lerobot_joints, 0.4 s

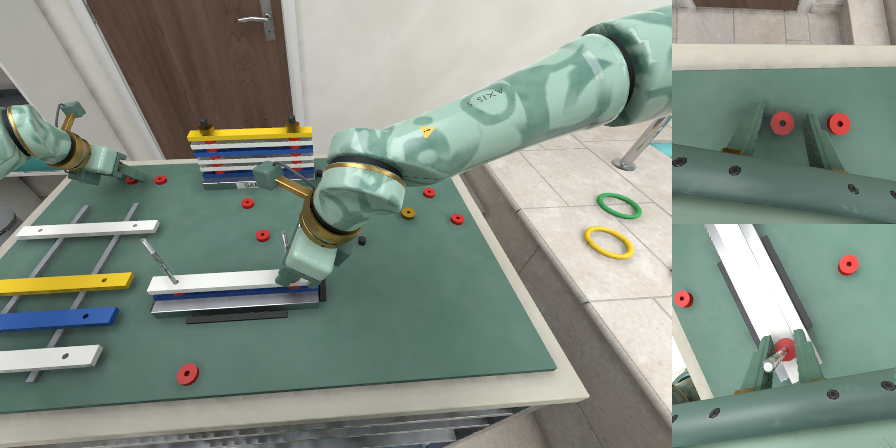R joints 122 18 -114 117 -103 46 13, 419 48 77, 13 46 -88, 97 -25 1, 23. L joints 86 43 -72 46 -110 63 -34, 732 424 29, 56 -15 -81, -26 -97 0, 44. Torso joints 270. Base. Head -4 46. Camera 175 -5 425, 69 -5 -73, -7 -100 0
{"right_j1.pos": 122.5, "right_j2.pos": 18.2, "right_j3.pos": -114.4, "right_j4.pos": 117.2, "right_j5.pos": -102.8, "right_j6.pos": 45.7, "right_j7.pos": 12.6, "right_grip.pos": 21, "left_j1.pos": 85.8, "left_j2.pos": 43.0, "left_j3.pos": -71.9, "left_j4.pos": 45.9, "left_j5.pos": -110.4, "left_j6.pos": 62.9, "left_j7.pos": -34.0, "left_grip.pos": 40, "t1.pos": 270.0, "forward.pos": 0.0, "left.pos": 0.0, "turn_left.pos": 0.0, "pan.pos": -3.8, "tilt.pos": 46.5}

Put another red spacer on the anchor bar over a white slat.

{"right_j1.pos": 122.4, "right_j2.pos": 18.1, "right_j3.pos": -114.4, "right_j4.pos": 117.1, "right_j5.pos": -102.7, "right_j6.pos": 45.8, "right_j7.pos": 12.5, "right_grip.pos": 16, "left_j1.pos": 85.8, "left_j2.pos": 42.9, "left_j3.pos": -71.9, "left_j4.pos": 45.7, "left_j5.pos": -110.4, "left_j6.pos": 62.9, "left_j7.pos": -34.1, "left_grip.pos": 17, "t1.pos": 270.0, "forward.pos": -0.1, "left.pos": 0.1, "turn_left.pos": 0.0, "pan.pos": -3.9, "tilt.pos": 46.5}
